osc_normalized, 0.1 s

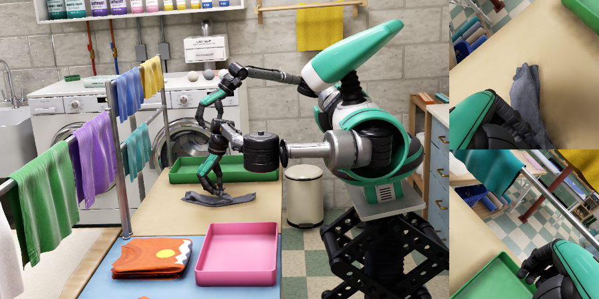R 527 -319 209, 8 2 -100, 98 18 8, 31, tips 15 24 124, 21 70 125, 4 70 126, -13 70 122, -28 72 110. L 500 -74 45, -34 1 -94, -94 1 34, 0, tips 15 -39 125, 22 -52 126, 3 -49 125, -12 -47 121, -28 -49 110. Base. Camera 369 1550 675, 6 -96 -29, -100 -4 -8

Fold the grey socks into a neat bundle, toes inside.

[0.000, 0.000, 0.000, 0.000, 0.000, 0.000, 0.36, 0.000, 0.000, 0.000, 0.000, 0.000, 0.000, 0.000, 0.000, 0.000, 0.000, 0.000, 0.000, 0.000, 0.000, 0.000, 0.013, 0.003, -0.021, 0.001, 0.023, -0.008, 1.00, 0.000, 0.000, 0.000, 0.000, 0.000, 0.000, 0.000, 0.000, 0.000, 0.000, 0.000, 0.000, 0.000, 0.000, 0.000, 0.000, 0.000, 0.000]
